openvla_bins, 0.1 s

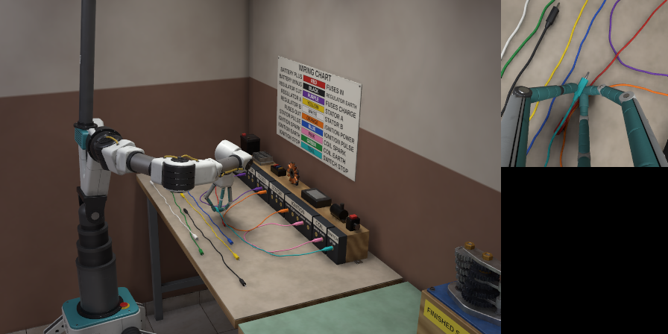R -126 168 2324, -14 76 63, 93 -12 34, 5, tips 0 -19 198, 4 1 201, -4 1 199. Base. Camera 997, 0 -94 -34

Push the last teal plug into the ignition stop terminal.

136 126 123 128 146 134 32 128 128 128 128 128 128 128 128 128 128 128 128
